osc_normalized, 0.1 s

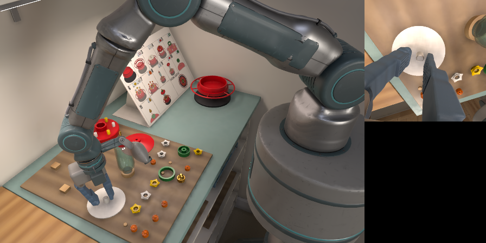R 506 310 41, -6 -9 -99, -56 -82 11, 27. Base. Camera 64 645 694, 39 -69 -61, -88 -48 -1

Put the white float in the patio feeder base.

[0.001, 0.006, -0.023, 0.000, 0.000, 0.000, 0.39, 0.000, 0.000, 0.000]
